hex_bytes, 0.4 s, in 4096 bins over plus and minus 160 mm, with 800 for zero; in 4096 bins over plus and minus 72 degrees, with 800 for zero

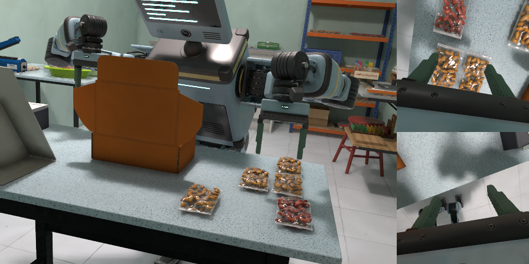R -358 229 1322, -4 100 -8, -92 0 38, 86. L 216 272 886, -5 96 -26, -98 0 20, 87. Base. Camera 382, 2 26 97, 100 -8 0

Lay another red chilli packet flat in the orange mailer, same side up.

800800800800800800371B856349668018037D8362800800800
